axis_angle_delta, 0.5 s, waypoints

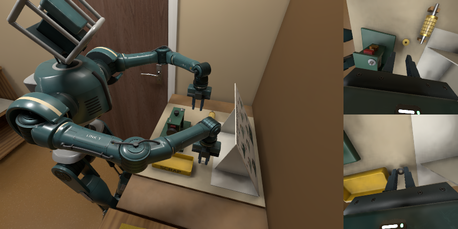R 579 -47 51, -1 0 -100, 100 -10 -1, 18. L 526 200 161, 0 0 -100, 100 -9 0, 29. Base. Camera 512 -564 715, -12 77 -63, 99 17 2

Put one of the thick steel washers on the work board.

right position: 0.1 0.0 -2.7; rotation: 0.19 -0.98 0.10 0.3; gripper: 1.0
left position: -7.1 -2.4 3.6; gripper: 2.9
